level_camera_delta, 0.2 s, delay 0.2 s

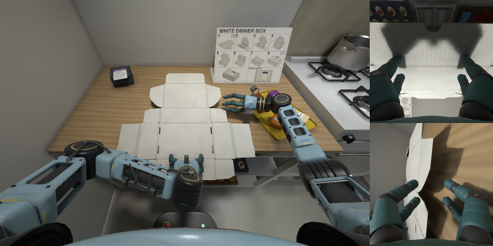R 209 473 491, -86 34 38, 46 84 28, 43, tips 19 -30 131, 19 30 131, -19 30 131, -19 -30 131. L 5 522 213, 0 77 64, -100 0 0, 104, tips 19 60 131, 19 -60 131, -19 -60 131, -19 60 131. Base. Head 0 52. Camera 1373, 0 79 61, 100 0 0

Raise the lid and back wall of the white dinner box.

R435499516500500512501t500500500i500500500m500500500r500500500 L500500501500500500499t500499500i500500500m500500500r500500500 B500500500
